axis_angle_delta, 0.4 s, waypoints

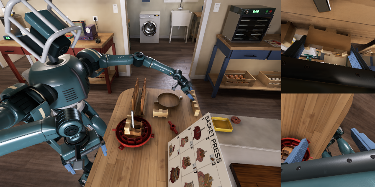R 385 -272 1003, 1 1 -100, -57 -82 -1, 106. L 695 498 828, 63 9 -77, -14 99 0, 96. Base. Camera 665 -440 1504, -31 73 -61, 93 38 -2

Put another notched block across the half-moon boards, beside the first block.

right position: 0.0 0.0 0.0
left position: -0.1 0.0 1.2; rotation: 0.92 -0.03 0.39 0.1; gripper: 8.2
base: 0.0 0.0 0.0
